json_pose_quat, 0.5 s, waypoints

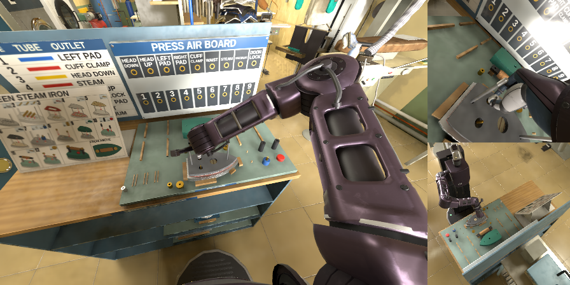R 475 11 88, 0 0 -100, 100 7 0, 2, tips 13 29 104, 13 49 105, 5 38 53, -9 35 48, -18 35 43. Base. Head -6 47. Camera 130 -10 519, 68 -7 -73, -10 -99 0
{"arm": {"position": [0.475, 0.011, 0.088], "rotation": [0.000, 0.681, 0.732, 0.001], "gripper": 0.002, "thumb": [0.013, 0.029, 0.104], "index": [0.013, 0.049, 0.105], "middle": [0.005, 0.038, 0.053], "ring": [-0.009, 0.035, 0.048], "little": [-0.018, 0.035, 0.043]}, "base": [0.000, 0.000, 0.000], "head": [-0.105, 0.821]}

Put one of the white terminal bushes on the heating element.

{"arm": {"position": [0.475, 0.012, 0.073], "rotation": [0.000, 0.682, 0.731, -0.002], "gripper": 0.000, "thumb": [0.015, 0.043, 0.100], "index": [0.015, 0.036, 0.100], "middle": [0.005, 0.037, 0.054], "ring": [-0.008, 0.035, 0.048], "little": [-0.018, 0.033, 0.044]}, "base": [0.000, 0.001, 0.000]}
